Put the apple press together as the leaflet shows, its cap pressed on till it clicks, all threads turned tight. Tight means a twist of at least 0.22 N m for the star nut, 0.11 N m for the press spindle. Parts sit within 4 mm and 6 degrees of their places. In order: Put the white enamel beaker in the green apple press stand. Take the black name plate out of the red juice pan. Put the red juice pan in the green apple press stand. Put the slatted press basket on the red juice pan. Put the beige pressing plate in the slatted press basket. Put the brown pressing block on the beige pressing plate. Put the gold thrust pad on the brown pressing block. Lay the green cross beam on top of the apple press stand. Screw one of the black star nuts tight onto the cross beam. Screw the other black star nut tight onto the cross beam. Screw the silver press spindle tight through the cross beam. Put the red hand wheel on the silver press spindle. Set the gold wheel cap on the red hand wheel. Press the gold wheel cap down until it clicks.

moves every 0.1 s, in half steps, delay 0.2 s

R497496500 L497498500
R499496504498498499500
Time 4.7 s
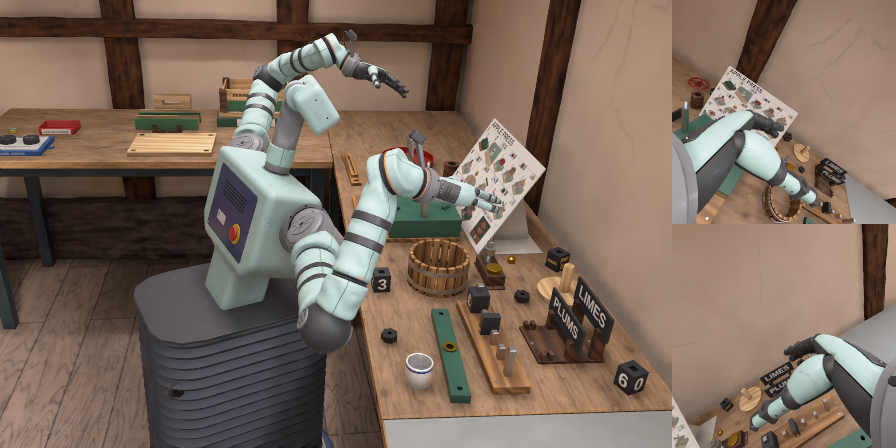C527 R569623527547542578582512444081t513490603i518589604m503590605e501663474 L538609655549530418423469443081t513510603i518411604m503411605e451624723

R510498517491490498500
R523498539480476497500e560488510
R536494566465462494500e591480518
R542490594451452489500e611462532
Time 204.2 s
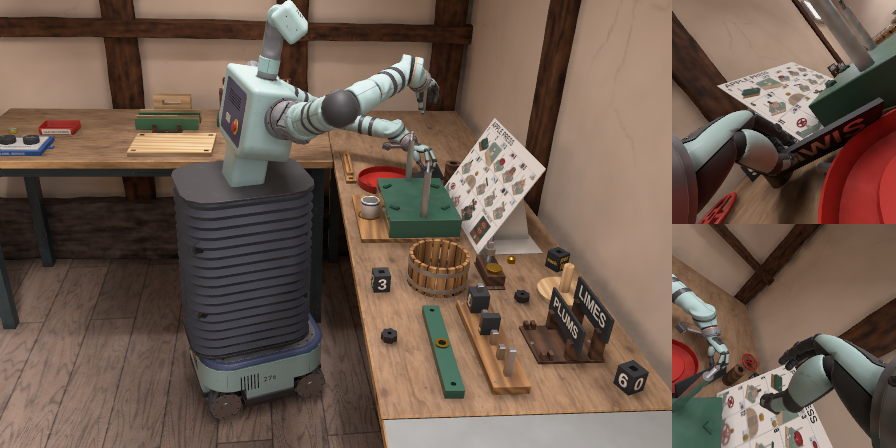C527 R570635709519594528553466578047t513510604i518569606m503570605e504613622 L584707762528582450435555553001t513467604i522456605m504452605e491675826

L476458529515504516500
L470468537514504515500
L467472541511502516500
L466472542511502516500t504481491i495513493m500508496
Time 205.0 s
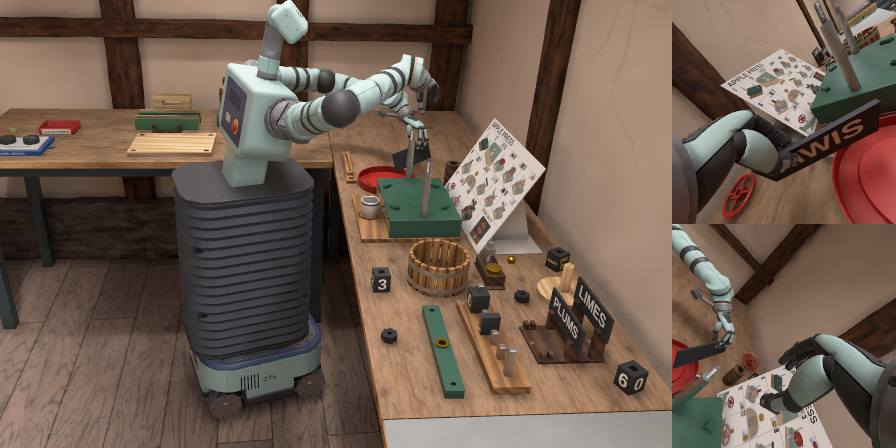C527 R570635709519594528552466578047t513510604i518569606m503570605e504613622 L574693776508594466428529563001t512467604i518455605m504453605e490654840

L488498556505502506500
L490502557505502506500
L489502554505502506500
L490500557504502505500
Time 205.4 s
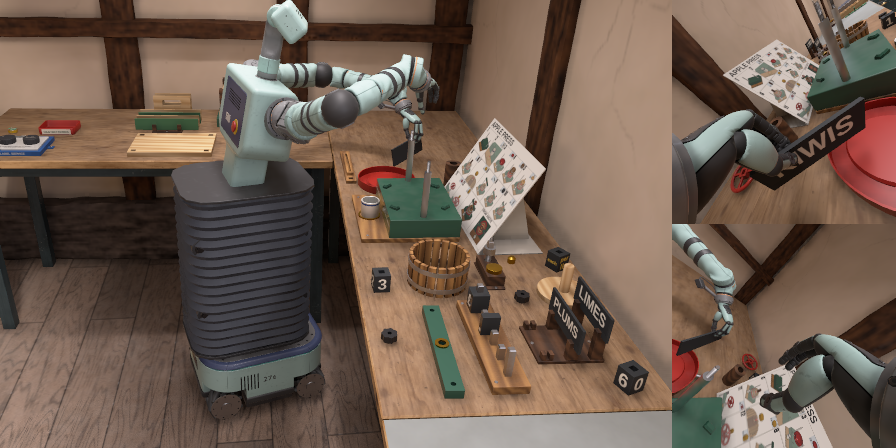C527 R570635709519594528553466578047t513510604i518569606m503570605e504613622 L571692788501596472427520566001t513467603i516454605m504454604e487651844

L491500556505502504500
L491502556506502505500
L490502557505502506500
L491502556505502506500
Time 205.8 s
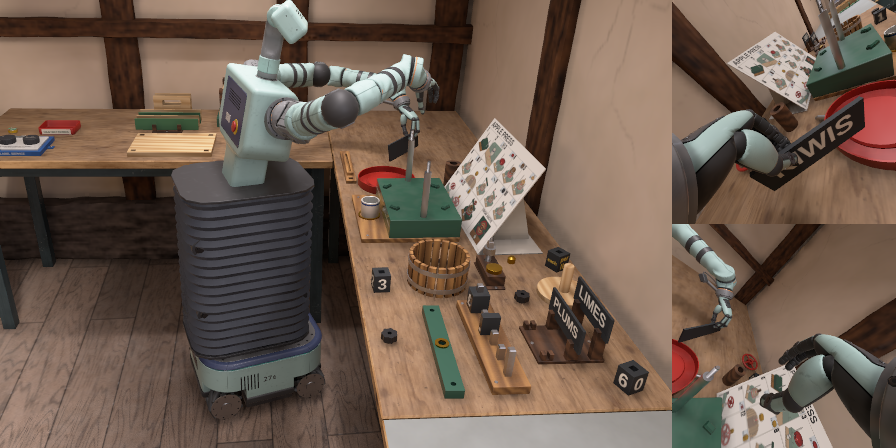C527 R570635709519594528553466578047t513510604i518569606m503570605e504613622 L569694802497597476428514568000t513467603i516454605m504454604e484651847

L489500554506502505500
L489500554505502504500e502492501
L491502556505502504500
L491504556506502505500
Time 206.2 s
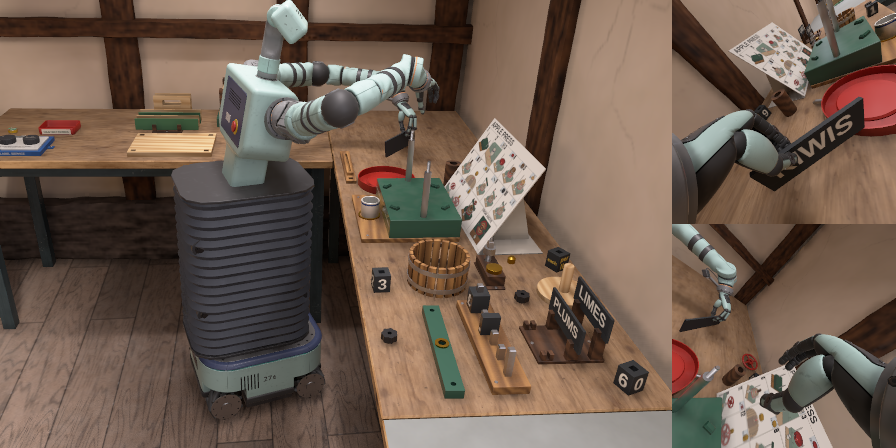C527 R570635709519594528553466578047t513510604i518569606m503570605e504613622 L567695814492598480429508569000t513467603i516454605m504454604e483650848

L491512553506502505500t504482492m500505497
L491516548505502504500
L494516538503500502500
L495514526503500502500
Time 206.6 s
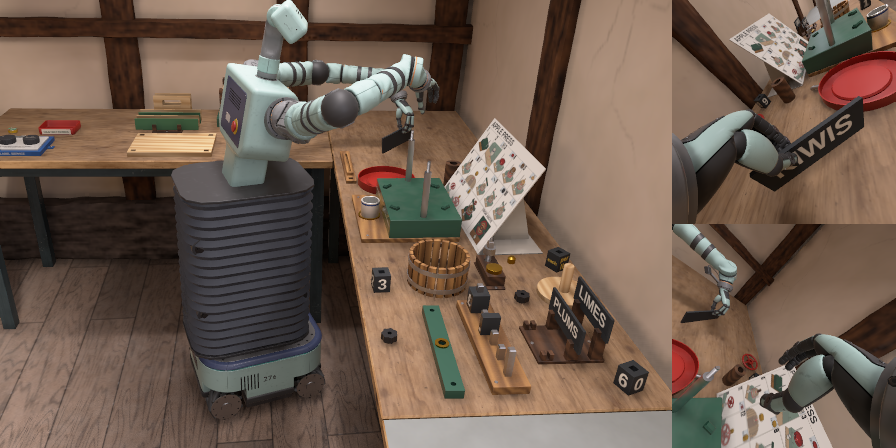C527 R570635709519594528553466578047t513510604i518569606m503570605e504613622 L565697827488598484429504571000t513467603i516454605m504454604e483651848

L496512519e511516486
L495510516502500501500e510516487
L495510516t503482493
L496510515502500501500
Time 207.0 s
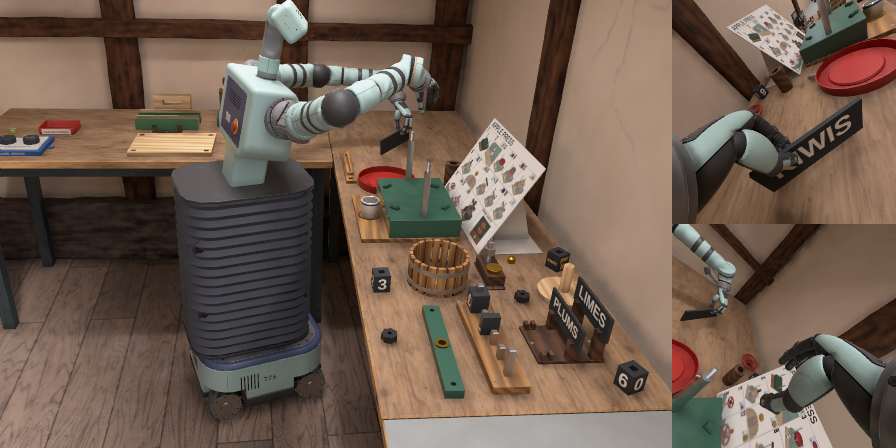C527 R570635709519594528553466578047t513510604i518569606m503570605e504612622 L565701833487598485430501571000t513467603i516454605m503454604e484653846

L496504509
hold
hold
hold
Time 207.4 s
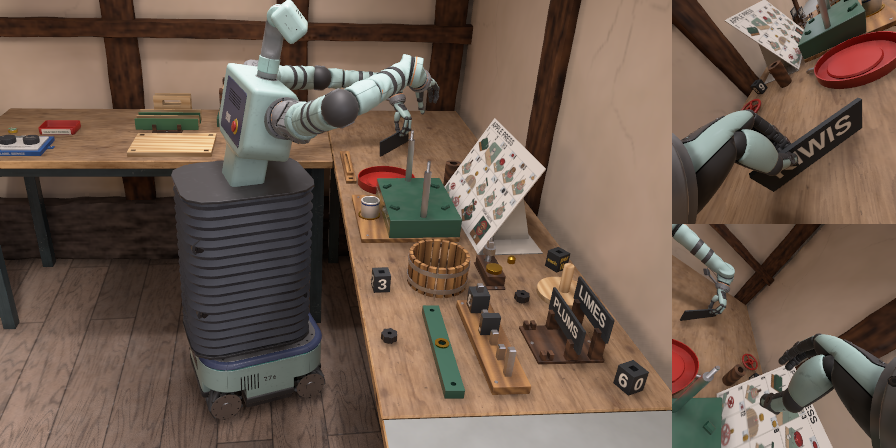C527 R570635709519594528553466578047t513510604i518569606m503570605e504613622 L565703835486598486430500571001t513467604i516454605m503454604e485654845

hold
hold
L498496499
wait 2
Lt502482492m500504498
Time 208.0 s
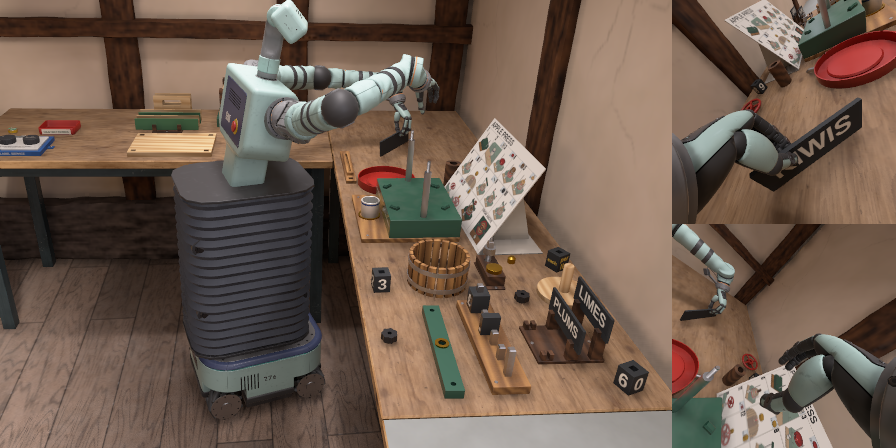C527 R570635709519594528553466578047t513510604i518569606m503570605e504613622 L565703835486598486430500571001t513467604i516454605m503454604e485654845

hold
L493500510499496502500
L488502526495488504500
L484504538492480504500
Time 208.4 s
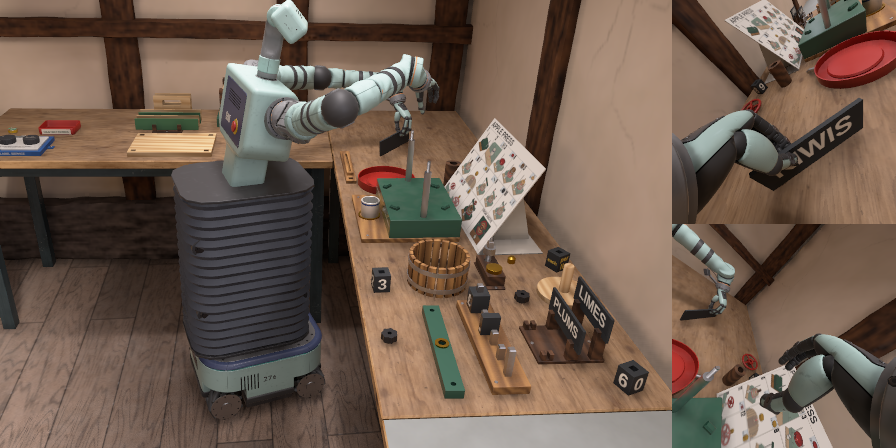C527 R570635709519594528553466578047t513510604i518569606m503570605e504613622 L565703835486598486430500571001t512467604i516454605m503453604e485654845

L481506546491476506500
L482506544491480506500
L487502535493484502500
L491500523494488501500
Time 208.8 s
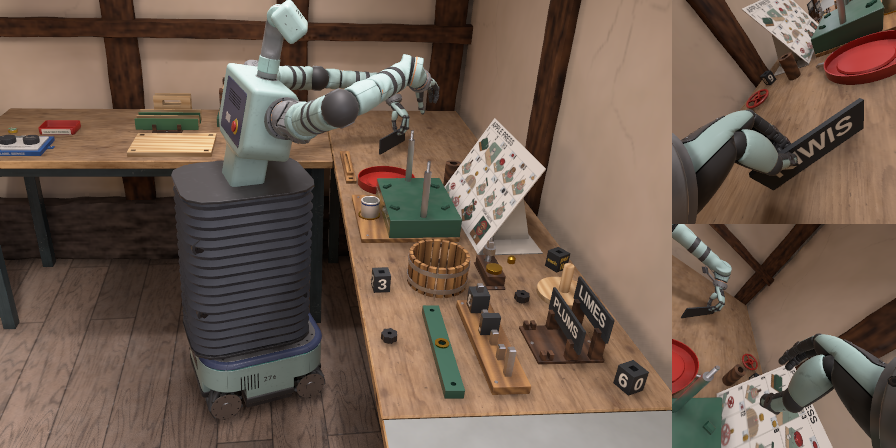C527 R570635709519594528552466578047t513510604i518569606m503570605e504613622 L562705844485596478420501559001t512467604i516454605m503453604e482655848

L491502516496492502500e499514494
L492502511499494502500
L494504508499494502500
L494504505
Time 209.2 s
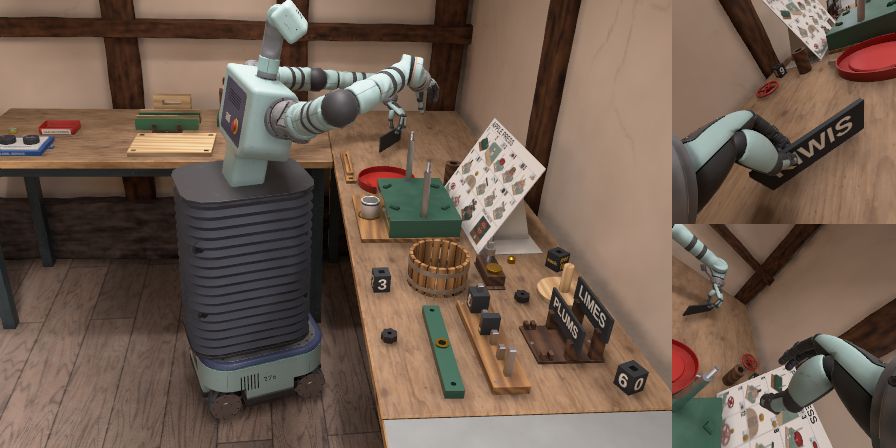C527 R570635709519594528553466578047t513510604i518569606m503570605e504613622 L561706849485595473415502553001t512467604i516454605m503453604e481657848

L493508502500498500500
L496510502
L497510500
L496506499
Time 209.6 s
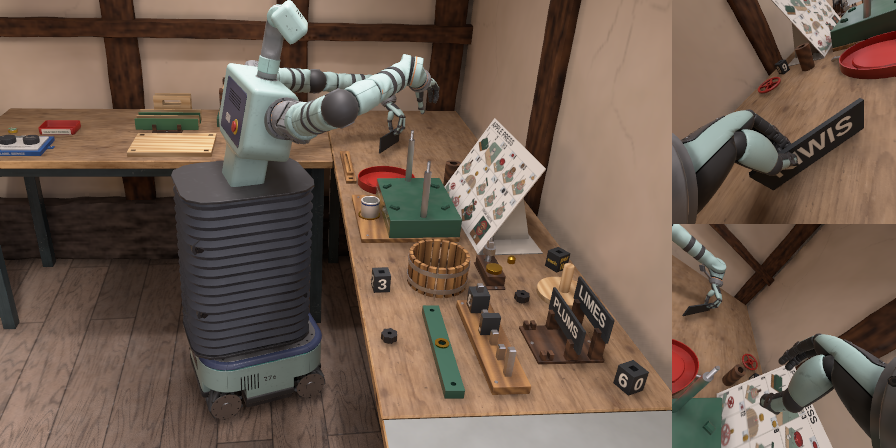C527 R570635709519594528553466578047t513510604i518569606m503570605e504613622 L560708850485595472414502550001t512467604i516454605m503453604e481658848

hold
hold
hold
L497496498
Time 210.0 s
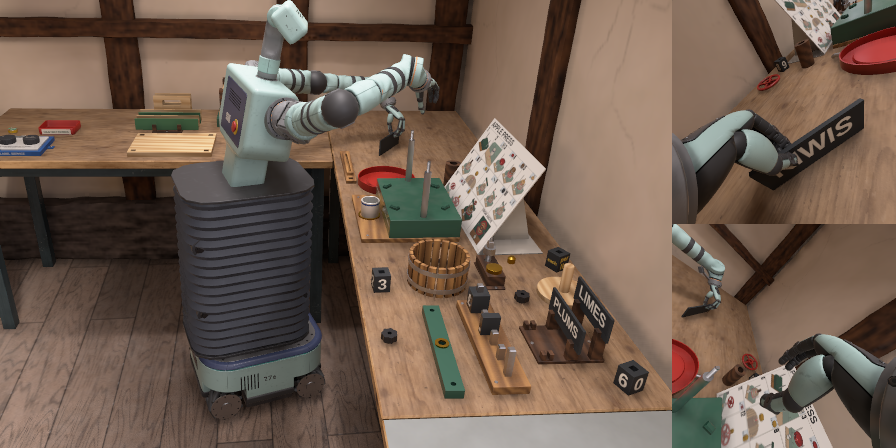C527 R570635709519594528553466578047t513510604i518569606m503570605e504613622 L560710850485595472413502550001t512467604i516454605m503453604e481659848

hold
L496496495
hold
L496496499498500499500
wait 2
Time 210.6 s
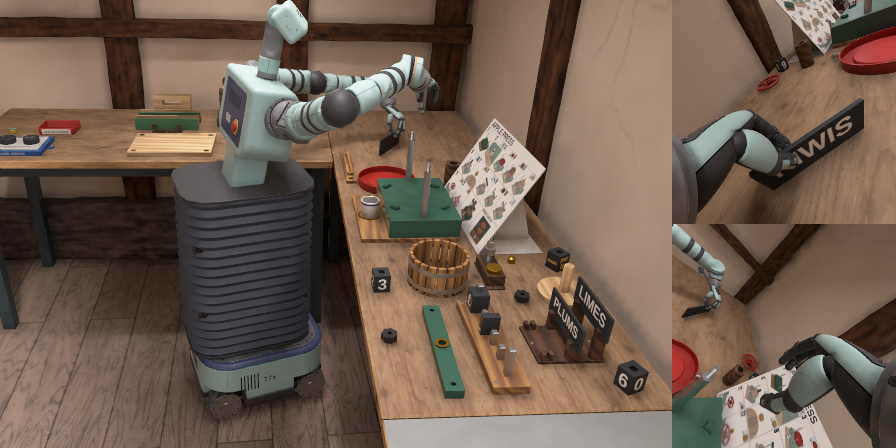C527 R570635709519594528553466578047t513510604i518569606m503570605e504613622 L560710850486595472414502550001t512467604i516454605m503453604e481659848

L497498498
L497500498
hold
L496500499
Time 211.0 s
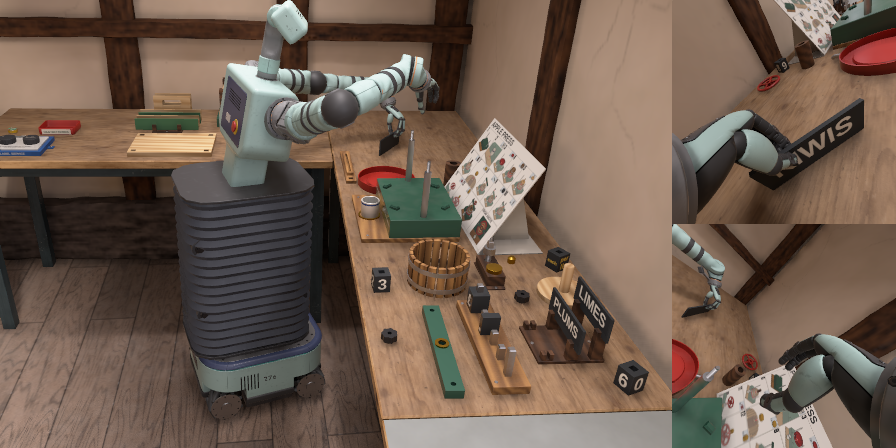C527 R570635709519594528553466578047t513510604i518569606m503570605e504613622 L560710850486595471414502550001t512467604i516454605m503453604e481660848

hold
L496502499t502483493i500516493m501504499
hold
hold
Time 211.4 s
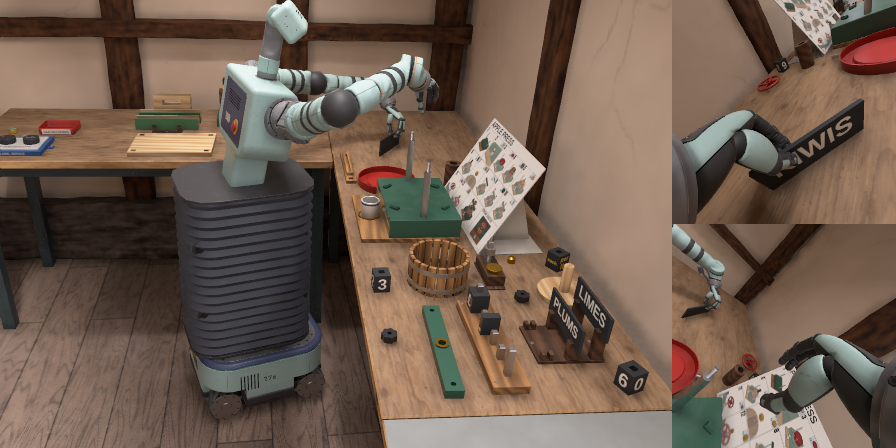C527 R570635709519594528552466578047t513510604i518569606m503570605e504613622 L560710850486595471414502550001t512467604i516454605m503453604e481660847

hold
hold
hold
L495498496
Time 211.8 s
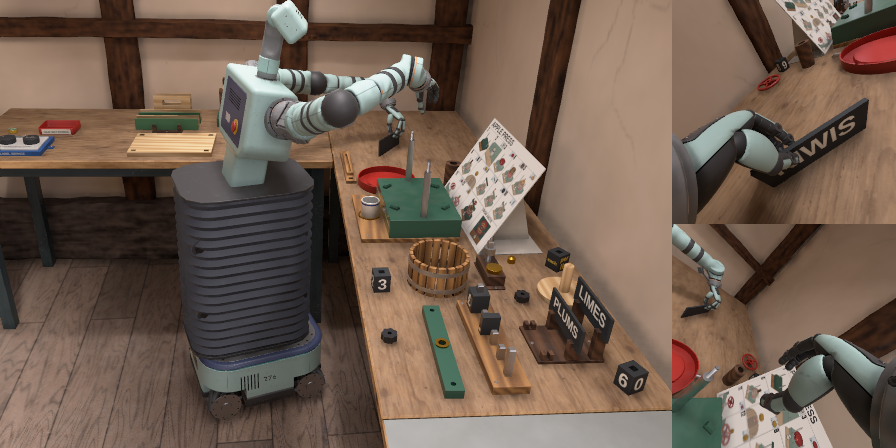C527 R570635709519594528553466578047t513510604i518569606m503570605e504613622 L560710850486595471413502550001t514468604i523455605m504454604e482660847

hold
L496496499
hold
L497496498
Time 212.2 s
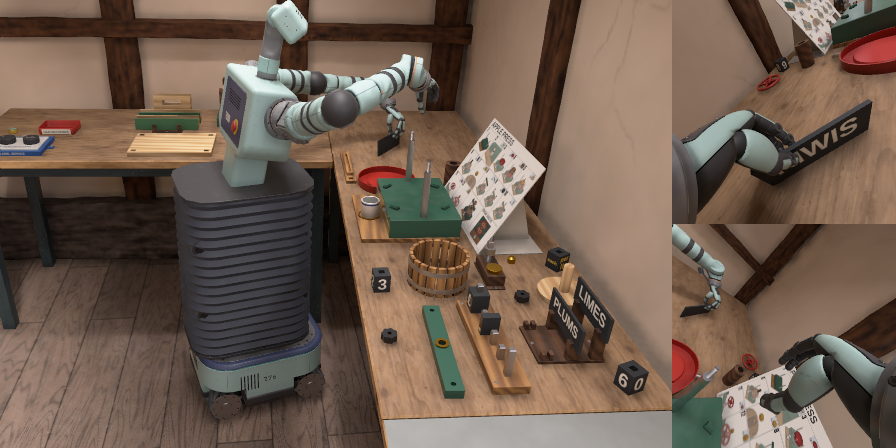C527 R570635709519594528553466578047t513510604i518569606m503570605e504613622 L560710850486595471413502550001t514468604i523456605m504454605e481660847

hold
Lt502481492i494514493m500506497
hold
hold
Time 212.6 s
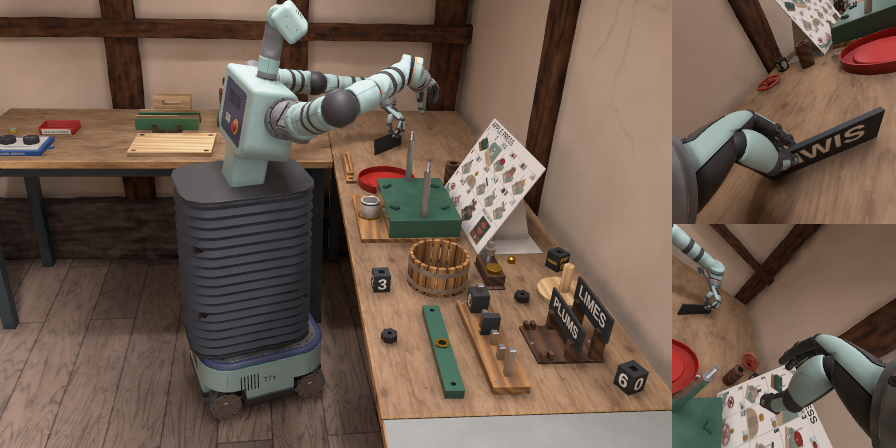C527 R570635709519594528553466578047t513510604i518569606m503570605e504613622 L560710850486595471413502550001t512468604i522457605m504452605e481660847

L497498498502500504500
L500498497505500506500t506481492i500514493
L501498496507500508500
L499498494507500508500
